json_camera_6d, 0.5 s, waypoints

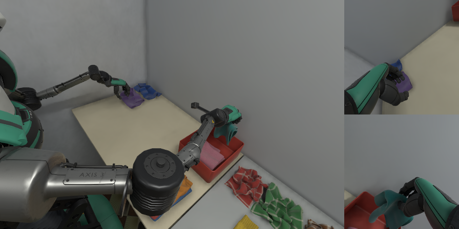R 253 30 764, 28 51 82, 67 -71 21, 8, tips 12 39 122, 22 62 125, 4 63 125, -12 59 122, -28 59 110. L -294 -114 1000, 3 71 70, -75 48 -45, 31, tips 15 -24 124, 21 -70 125, 4 -69 125, -12 -70 121, -27 -73 109. Base. Camera 707, 8 -77 -63
{"right": {"position": [0.253, 0.030, 0.764], "rotation": [-0.691, -0.485, 0.536, 0.667, -0.713, 0.215], "gripper": 0.008, "thumb": [0.012, 0.039, 0.122], "index": [0.022, 0.062, 0.125], "middle": [0.004, 0.063, 0.125], "ring": [-0.012, 0.059, 0.122], "little": [-0.028, 0.059, 0.110]}, "left": {"position": [-0.294, -0.114, 1.000], "rotation": [0.657, 0.517, -0.549, -0.753, 0.480, -0.449], "gripper": 0.031, "thumb": [0.015, -0.024, 0.124], "index": [0.021, -0.070, 0.125], "middle": [0.004, -0.069, 0.125], "ring": [-0.012, -0.070, 0.121], "little": [-0.027, -0.073, 0.109]}, "base": [0.000, 0.000, 0.000]}

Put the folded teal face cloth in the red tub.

{"right": {"position": [0.274, 0.043, 0.788], "rotation": [-0.663, -0.500, 0.556, 0.678, -0.716, 0.165], "gripper": 0.000, "thumb": [0.017, 0.052, 0.117], "index": [0.021, 0.053, 0.122], "middle": [0.004, 0.058, 0.123], "ring": [-0.012, 0.058, 0.121], "little": [-0.028, 0.059, 0.110]}, "left": {"position": [-0.295, -0.114, 1.000], "rotation": [0.657, 0.516, -0.550, -0.754, 0.480, -0.449], "gripper": 0.030, "thumb": [0.015, -0.024, 0.124], "index": [0.021, -0.069, 0.125], "middle": [0.004, -0.069, 0.125], "ring": [-0.012, -0.071, 0.121], "little": [-0.027, -0.072, 0.109]}, "base": [0.000, 0.000, 0.000]}
